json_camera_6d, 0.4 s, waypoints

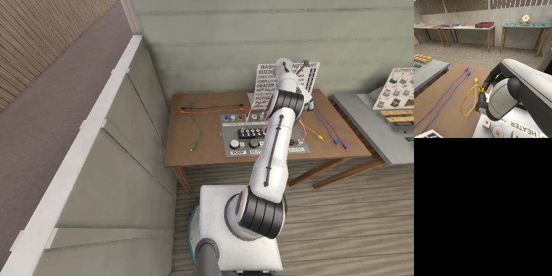R 610 -191 856, 61 37 70, 17 80 -58, 0, tips 26 51 154, 26 80 157, 9 65 88, -15 62 80, -31 60 72. Base. Head 0 56. Camera 751, 0 -55 -83
{"arm": {"position": [0.610, -0.191, 0.856], "rotation": [0.774, -0.471, -0.424, 0.172, 0.800, -0.575], "gripper": 0.000, "thumb": [0.026, 0.051, 0.154], "index": [0.026, 0.080, 0.157], "middle": [0.009, 0.065, 0.088], "ring": [-0.015, 0.062, 0.080], "little": [-0.031, 0.060, 0.072]}, "base": [0.000, 0.000, 0.000], "head": [0.000, 0.984]}

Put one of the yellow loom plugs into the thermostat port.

{"arm": {"position": [0.581, -0.184, 0.932], "rotation": [0.763, -0.471, -0.443, 0.191, 0.819, -0.541], "gripper": 0.001, "thumb": [0.030, 0.077, 0.139], "index": [0.032, 0.055, 0.141], "middle": [0.009, 0.065, 0.088], "ring": [-0.015, 0.061, 0.079], "little": [-0.031, 0.060, 0.071]}, "base": [0.000, 0.000, 0.000], "head": [0.000, 0.984]}
